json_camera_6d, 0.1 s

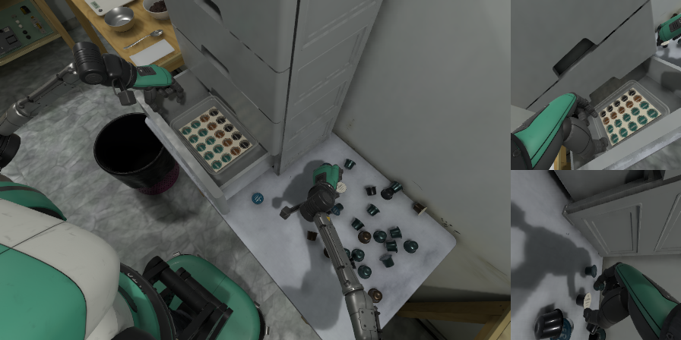R 236 47 854, 62 25 74, -15 -89 43, 28, tips 15 17 124, 15 77 126, 6 43 74, -10 40 66, -21 39 59. L -231 -177 755, 3 43 90, -79 57 -24, 27, tips 15 -18 124, 15 -76 125, 6 -43 74, -10 -40 66, -21 -39 60. Base. Camera 850, -3 -43 -90
{"right": {"position": [0.236, 0.047, 0.854], "rotation": [-0.768, 0.380, 0.515, -0.151, -0.889, 0.432], "gripper": 0.028, "thumb": [0.015, 0.017, 0.124], "index": [0.015, 0.077, 0.126], "middle": [0.006, 0.043, 0.074], "ring": [-0.010, 0.040, 0.066], "little": [-0.021, 0.039, 0.059]}, "left": {"position": [-0.231, -0.177, 0.755], "rotation": [0.618, 0.701, -0.356, -0.786, 0.568, -0.244], "gripper": 0.027, "thumb": [0.015, -0.018, 0.124], "index": [0.015, -0.076, 0.125], "middle": [0.006, -0.043, 0.074], "ring": [-0.010, -0.040, 0.066], "little": [-0.021, -0.039, 0.060]}, "base": [0.000, 0.000, 0.000]}

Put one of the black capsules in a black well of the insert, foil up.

{"right": {"position": [0.239, 0.048, 0.857], "rotation": [-0.769, 0.379, 0.515, -0.150, -0.890, 0.431], "gripper": 0.029, "thumb": [0.015, 0.016, 0.124], "index": [0.015, 0.077, 0.126], "middle": [0.006, 0.043, 0.075], "ring": [-0.010, 0.041, 0.066], "little": [-0.021, 0.039, 0.059]}, "left": {"position": [-0.231, -0.177, 0.755], "rotation": [0.618, 0.701, -0.356, -0.786, 0.568, -0.244], "gripper": 0.027, "thumb": [0.015, -0.018, 0.124], "index": [0.015, -0.076, 0.125], "middle": [0.006, -0.043, 0.075], "ring": [-0.010, -0.040, 0.066], "little": [-0.021, -0.039, 0.060]}, "base": [0.000, 0.000, 0.000]}
